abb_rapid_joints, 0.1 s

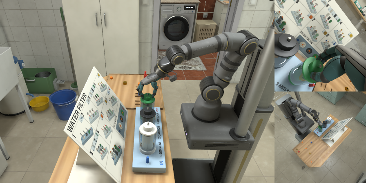R joints 6 -26 25 125 -2 45 23, 378 117 165, -1 1 -100, 100 -4 -1, 31, tips 13 19 104, 20 62 105, 5 62 105. Torso joints 459. Base. Camera 408 883 684, 2 -84 -55, -100 -2 0
MoveAbsJ [6.0,-26.2,24.6,124.8,-2.5,45.2,23.1], vmax, fine, tool0;
g_MoveTo 30.6;
Set_thumb [12.6,18.7,104.3];
Set_index [20.4,61.7,105.4];
Set_middle [5.3,62.2,105.0];
Set_torso [458.6];
Set_base [0.0,0.0,0.0];

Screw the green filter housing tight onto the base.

MoveAbsJ [29.4,-24.6,52.9,116.0,-14.3,62.2,67.4], vmax, fine, tool0;
g_MoveTo 15.9;
Set_thumb [15.6,33.4,101.3];
Set_index [19.1,52.0,103.5];
Set_middle [5.1,52.5,102.2];
Set_base [0.0,-0.1,0.0];
